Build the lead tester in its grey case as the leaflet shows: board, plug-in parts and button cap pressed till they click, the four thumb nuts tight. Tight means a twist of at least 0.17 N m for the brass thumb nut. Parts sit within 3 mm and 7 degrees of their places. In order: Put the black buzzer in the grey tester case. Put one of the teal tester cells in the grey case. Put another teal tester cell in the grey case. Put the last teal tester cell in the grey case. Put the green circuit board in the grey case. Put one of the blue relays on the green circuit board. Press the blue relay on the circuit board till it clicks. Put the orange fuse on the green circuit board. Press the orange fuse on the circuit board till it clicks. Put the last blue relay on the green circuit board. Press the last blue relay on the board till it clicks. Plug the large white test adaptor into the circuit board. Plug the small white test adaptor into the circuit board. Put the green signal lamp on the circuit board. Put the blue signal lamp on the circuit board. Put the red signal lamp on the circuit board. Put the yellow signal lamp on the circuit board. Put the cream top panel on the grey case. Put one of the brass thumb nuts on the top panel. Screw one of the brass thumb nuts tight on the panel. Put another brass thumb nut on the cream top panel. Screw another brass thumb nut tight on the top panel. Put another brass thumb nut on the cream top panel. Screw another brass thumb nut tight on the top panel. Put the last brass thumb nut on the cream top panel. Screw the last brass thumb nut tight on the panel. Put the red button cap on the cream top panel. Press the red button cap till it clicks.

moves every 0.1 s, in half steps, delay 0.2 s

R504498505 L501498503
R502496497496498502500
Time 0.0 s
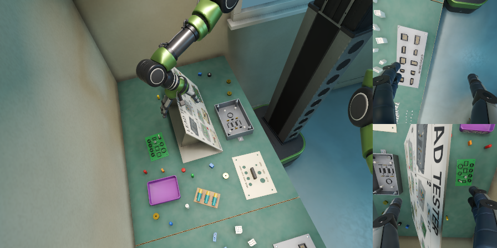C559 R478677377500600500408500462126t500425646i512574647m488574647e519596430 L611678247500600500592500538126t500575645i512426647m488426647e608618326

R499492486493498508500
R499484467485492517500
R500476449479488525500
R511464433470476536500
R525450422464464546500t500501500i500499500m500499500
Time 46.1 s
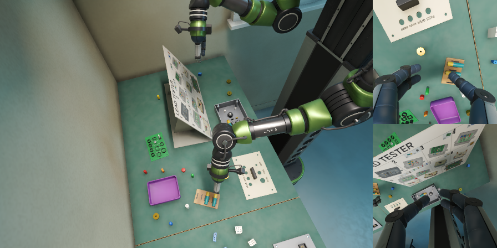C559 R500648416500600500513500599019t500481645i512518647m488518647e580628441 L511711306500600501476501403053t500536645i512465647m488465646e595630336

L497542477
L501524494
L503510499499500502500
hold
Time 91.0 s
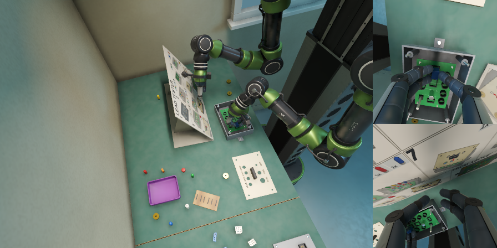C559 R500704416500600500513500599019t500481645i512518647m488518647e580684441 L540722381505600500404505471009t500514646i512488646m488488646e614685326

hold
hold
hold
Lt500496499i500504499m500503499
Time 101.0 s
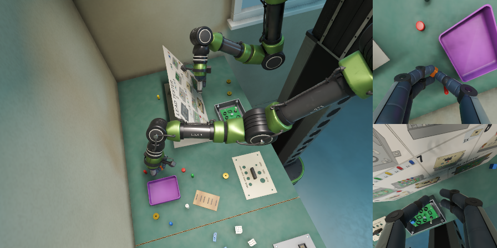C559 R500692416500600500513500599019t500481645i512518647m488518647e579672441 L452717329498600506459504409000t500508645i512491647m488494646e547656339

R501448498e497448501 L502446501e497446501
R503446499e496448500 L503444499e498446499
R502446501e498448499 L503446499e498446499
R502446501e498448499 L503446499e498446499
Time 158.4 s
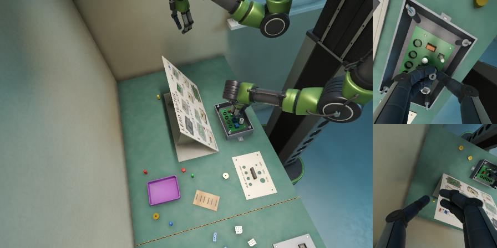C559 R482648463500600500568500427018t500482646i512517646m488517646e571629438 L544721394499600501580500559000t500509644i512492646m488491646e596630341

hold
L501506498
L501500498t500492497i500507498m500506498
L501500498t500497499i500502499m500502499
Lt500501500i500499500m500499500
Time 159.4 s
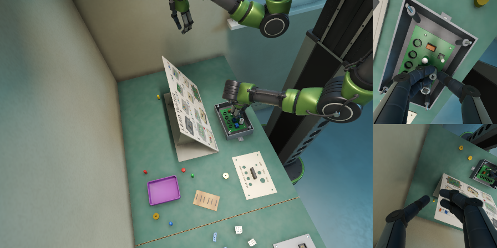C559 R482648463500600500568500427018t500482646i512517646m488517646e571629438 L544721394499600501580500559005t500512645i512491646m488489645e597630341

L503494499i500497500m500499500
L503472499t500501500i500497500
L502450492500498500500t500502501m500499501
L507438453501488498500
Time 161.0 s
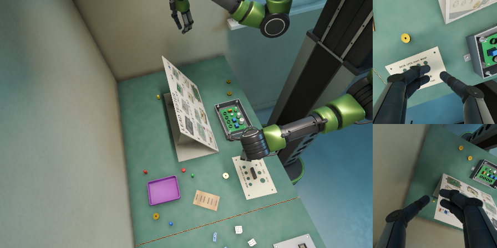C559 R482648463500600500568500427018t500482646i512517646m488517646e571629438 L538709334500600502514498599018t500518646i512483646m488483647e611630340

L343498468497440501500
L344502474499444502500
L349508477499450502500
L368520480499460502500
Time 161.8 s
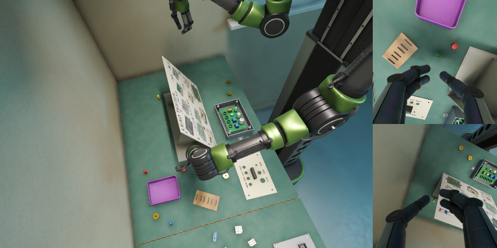C559 R482648463500600500569500427018t500482646i512517646m488517646e571629438 L489714323501600501455500589018t500518646i512483646m488483647e572625328

hold
hold
hold
hold
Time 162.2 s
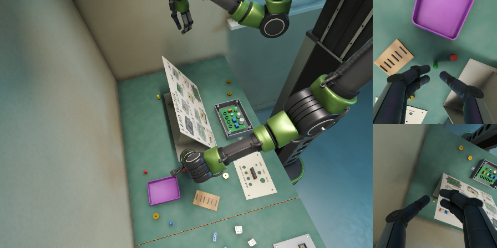C559 R482648463500600500569500427018t500482646i512517646m488517646e571629438 L487718322500600500452500588018t500518646i512483646m488483647e570624328

hold
hold
hold
hold
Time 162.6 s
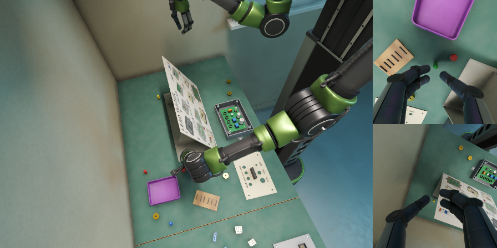C559 R482648463500600500568500427018t500482646i512517646m488517646e571629438 L487718322500600500452500588018t500518646i512483646m488483647e570624328

L503506502
L504516505
L504532505
L502540504
L502540501
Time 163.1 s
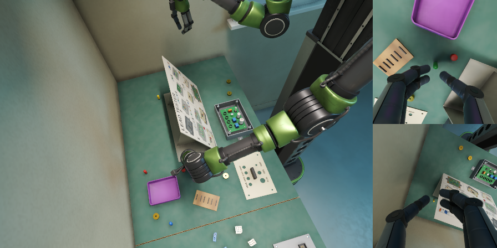C559 R482648463500600500568500427018t500482646i512517646m488517646e571629438 L487720322500600500452500588018t500518646i512483646m488483647e569623328

L503530499
L503516499
hold
hold
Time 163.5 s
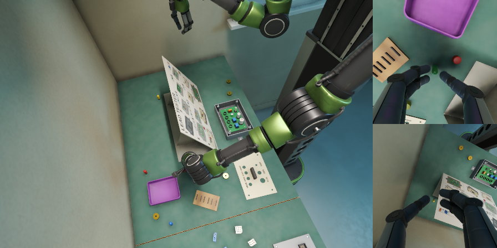C559 R482648463500600500569500427018t500482646i512517646m488517646e571629438 L487726323500600500452500588018t500518646i512483646m488483647e564621327

Lt500496500i500504500m500504500
Lt500495500m500505500
Lt500495500i500504500m500505500
Lt500495500i500504500m500505500
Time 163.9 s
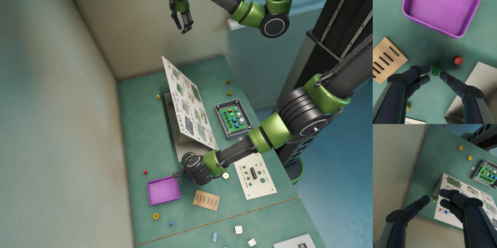C559 R482648463500600500568500427018t500482646i512517646m488517646e571629438 L488727323500600500452500588014t500516646i512484646m488485647e564621327

Lt500495500i500504500m500505500
Lt500495500i500505500m500505500
Lt500500499i500499500m500505500
Lt500497499i500502499m500501500
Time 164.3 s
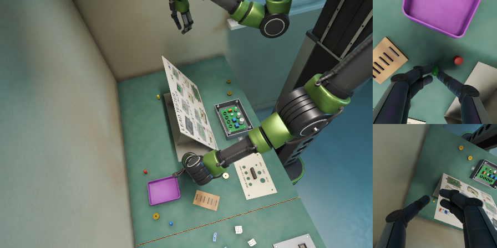C559 R482648463500600500568500427018t500482646i512517646m488517646e571629438 L487727323500600500452500588005t500511646i512488647m488491647e564621327

Lt500495498i500505498m500502499
hold
Li500506498
Lm500501499
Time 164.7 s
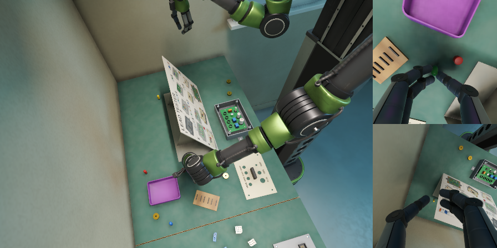C559 R482648463500600500568500427018t500482646i512517646m488517646e571629438 L487727323500600500452500588002t500510645i512487647m488494646e564621327

hold
hold
L502476501
L504448500
L522412501500506500500
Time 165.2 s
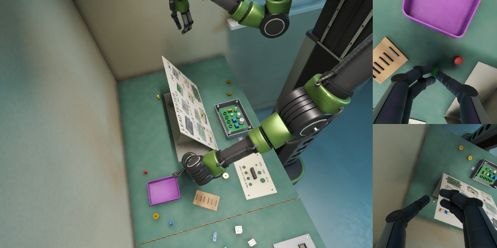C559 R482648463500600500568500427018t500482646i512517646m488517646e571629438 L487727323500600500452500588001t500509645i512487647m488495645e565622327

L552394503500514500500
L592406505498522499500
L627434505497526501500
L649466506496530500500
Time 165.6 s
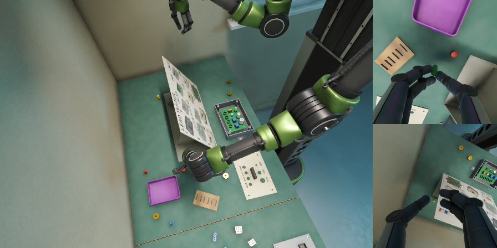C559 R482648463500600500569500427018t500482646i512517646m488517646e571629438 L492712323499600500457500590001t500509645i512487647m488495645e581627331

L660484508496532500500
L659496517497534498500
L654500530497536498500
L633500562497536498500
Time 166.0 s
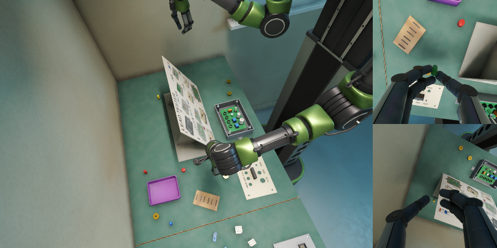C559 R482648463500600500568500427018t500482646i512517646m488517646e571629438 L516706324498600497473502596001t500509645i512487647m488495645e604630338

L606500597497538498500
L562500627497536498500
L525500644497536498500
L493500654498534499500
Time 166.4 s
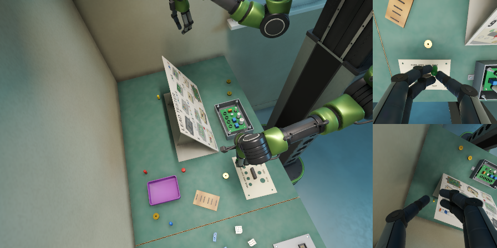C559 R482648463500600500568500427018t500482646i512517646m488517646e571629438 L538706335498600495495505600001t500509645i512487647m488495645e622628342

L480502657498532499500
L475508657498530499500
L475516650500526500500
L481538616500520500500
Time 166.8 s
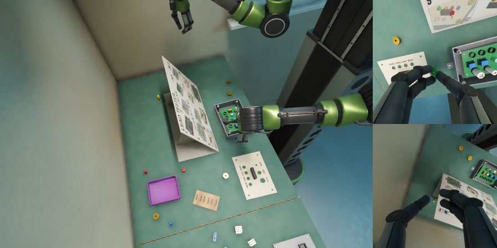C559 R482648463500600500568500427018t500482646i512517646m488517646e571629438 L538706361498600492515508599001t500509645i512487647m488495645e617629334

L487556578503512499500
L494558538
L498546515
L501526503502500501500
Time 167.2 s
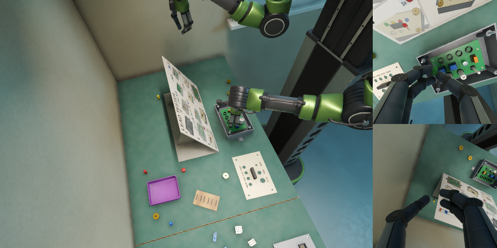C559 R482648463500600500569500427018t500482646i512517646m488517646e571629438 L534713380497600492526509596001t500509645i512487647m488495645e606630336

hold
hold
hold
hold
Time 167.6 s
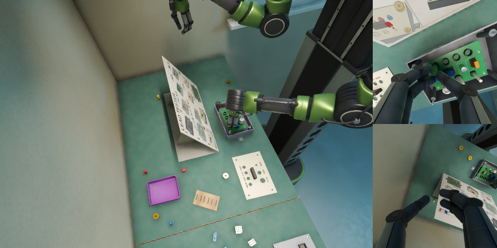C559 R482648463500600500568500427018t500482646i512517646m488517646e571629438 L534718381497600492526508596001t500509645i512487647m488495645e605630336

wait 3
Lt500497499i500507497
hold
hold
L502506501
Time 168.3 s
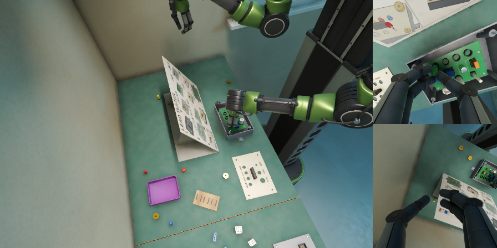C559 R482648463500600500568500427018t500482646i512517646m488517646e571629438 L534718381497600493526508596001t500509645i512487647m488495645e605630336

L502512501
L502516501
L503516499
L503510499
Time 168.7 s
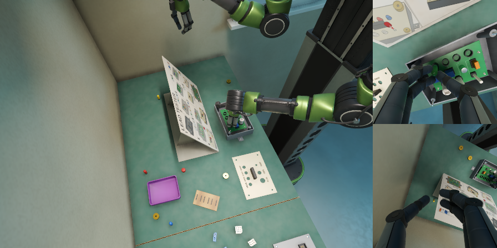C559 R482648463500600500568500427018t500482646i512517646m488517646e571629438 L534719381497600493526508596001t500510646i512488647m488495645e604630336

L503504499502498501500
hold
hold
hold
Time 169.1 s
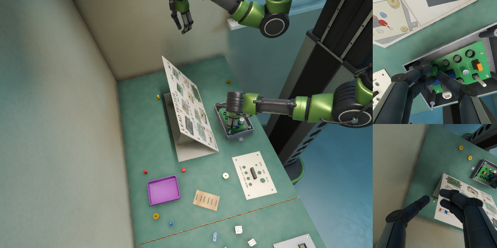C559 R482648463500600500568500427018t500482646i512517646m488517646e571629438 L534721381497600493526508596001t500510646i512488647m488495645e604630336

Lt500498499i500503499
Lt500499500i500501500
Lt500502500i500499500m500498500
Lt500503500i500497500m500497500
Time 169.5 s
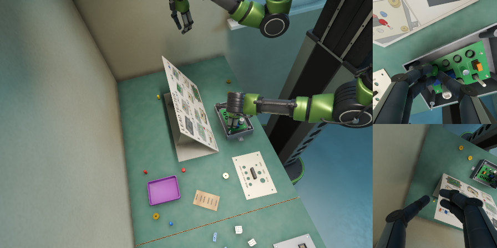C559 R482648463500600500568500427018t500482646i512517646m488517646e571629438 L534721381497600493525507596001t500510646i512487647m488495645e604630336

Lt500504499i500496499m500495500
Lt500507500i500494500m500491501
Li500497500m500492501
Li500500501m500493501
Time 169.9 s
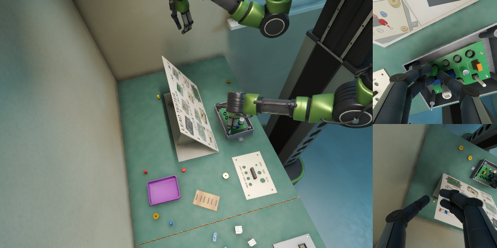C559 R482648463500600500568500427018t500482646i512517646m488517646e571629438 L534721381497600493525507596008t500513645i512484646m488492645e604630336

Lt500501500i500501500
hold
Lt500501500
hold
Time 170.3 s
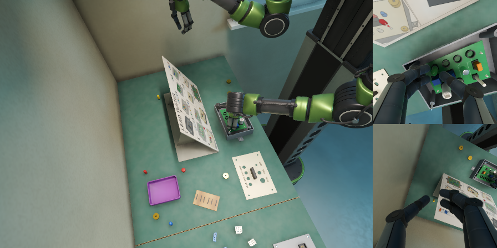C559 R482648463500600500569500427018t500482646i512517646m488517646e571629438 L534721381497600493525507596017t500518645i512483647m488483646e604630336

hold
L503472499
L497444494
R503498499 L477418464500496500500
L453412426500492500500
L434416392502486501500
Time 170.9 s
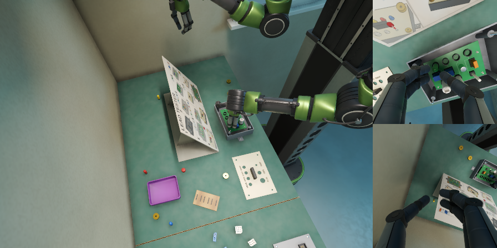C559 R482648463500600500568500427018t500482646i512517646m488517646e571629438 L533713379497600493525507597018t500518645i512483647m488483646e607630336

L422426376502484501500
L417434368502482501500
L415440364501482498500
L415440364501480498500
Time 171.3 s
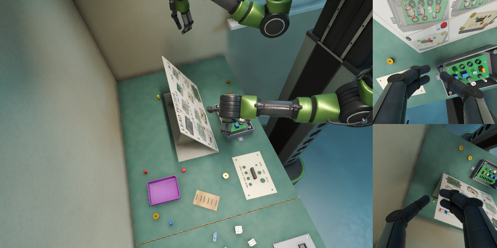C559 R482648463500600500568500427018t500482646i512517646m488517646e571629438 L521700360497600495516505598018t500518645i512483647m488483646e604630337

L415440364500480500500
L417440365500478500500
L417440365500478500500
L417440365503478499500
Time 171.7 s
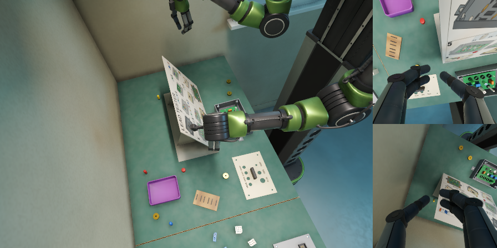C559 R482648463500600500569500427018t500482646i512517646m488517646e571629438 L506690337498600496505504600018t500518645i512483647m488483646e591629335

L414438366503478499500
L414438366503478499500
L416438367500480500500
L418438366500480500500
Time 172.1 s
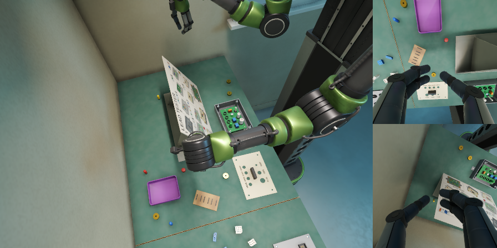C559 R482648463500600500569500427018t500482646i512517646m488517646e571629438 L491680314499600499491501600018t500518645i512483647m488483646e574625327

L418438366500482500500
L417438368501482498500
L420440372502484501500
L434448392500488500500
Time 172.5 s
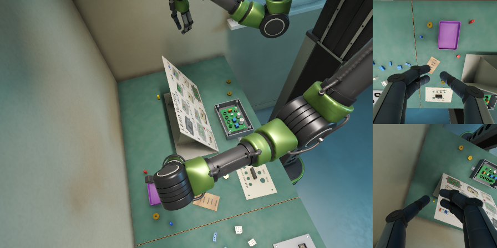C559 R482648463500600500569500427018t500482646i512517646m488517646e571629438 L476669291500600499480501598018t500518645i512483647m488483646e557615314

L449460417500492500500
L471476451
L489486480499498502500
hold
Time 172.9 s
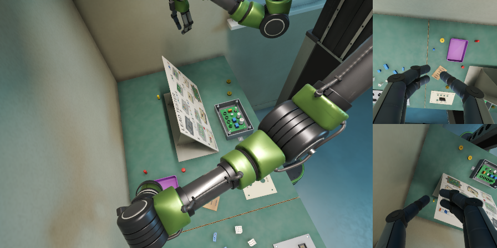C559 R482648463500600500569500427018t500482646i512517646m488517646e571629438 L466662275501600500474500597018t500518645i512483647m488483646e544601302

hold
hold
L502500501
R500504500 L502504501
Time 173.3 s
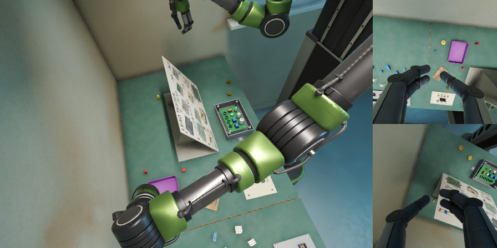C559 R482648463500600500568500427018t500482646i512517646m488517646e571629437 L466662274500600500474500597018t500518645i512483647m488483646e544601302

R502514501e495514501 L502514501e497510498
R502526501e495528501 L502524501e497524498
R503538502e495544501 L502538501e497538498
R502548501e497550501 L502546501e497544498
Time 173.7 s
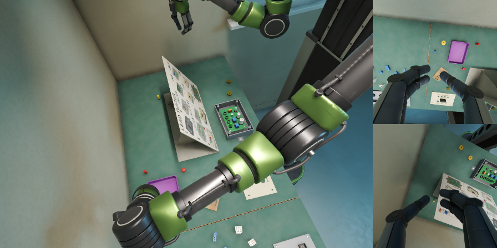C559 R482650463500600500568500427018t500482646i512517646m488517646e571631437 L465664274500600500474500597018t500518645i512483647m488483646e544603302

R502560501e500552500 L502558501e497546498
R502564501e503552499 L502562501e497548498
R503560499e500552500 L502558501e497548498
R503554499e497552501 L504552500e497548498
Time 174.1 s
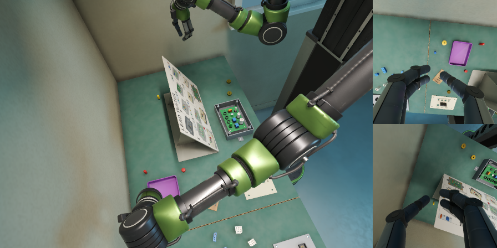C559 R482660463500600500569500427018t500482646i512517646m488517646e571640437 L465674274500600500474500597018t500518645i512483647m488483646e544611302

R502550501e497552501 L504550500e497548498
R502548501e495552501 L504548500e497548498
R503550502e496552500 L502550501e497548498
R502552501e497554501 L502552501e497548498
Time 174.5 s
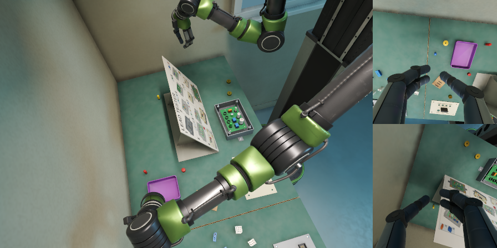C559 R482669463500600500569500427018t500482646i512517646m488517646e572649437 L466683274500600500474500597018t500518645i512483647m488483646e544620302

R502550501e497554501 L502550501e497548498
R502552501e497552501 L502550501e497548498
R502548501e495552501 L502546501e498548499
R502550501e497552501 L502550501e497548498
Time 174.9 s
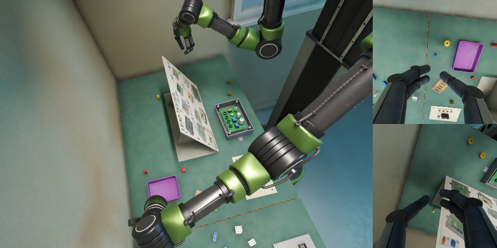C559 R482678463500600500568500427018t500482646i512517646m488517646e572658437 L465692274500600500474500597018t500518645i512483647m488483646e544629302

R502550501e497552501 L503550502e498548499
R502548501e496552500 L503548502e498548499
R503550499e497552501 L502548501e498548499
R502550501e497552501 L502550501e497548498
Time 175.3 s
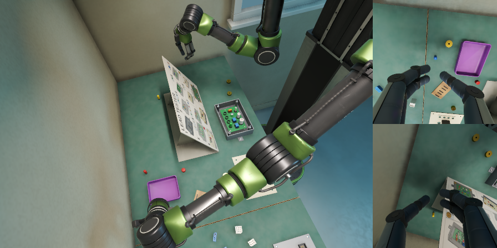C559 R482687463500600500568500427018t500482646i512517646m488517646e572666437 L465701274500600500474500597018t500518645i512483647m488483646e544638302

R502552501e497552501 L502550501e497548498
R502550501e497552501 L502548501e497548498
R502548501e496552500 L502546501e497548498
R502546501e495552501 L502544501e498548499
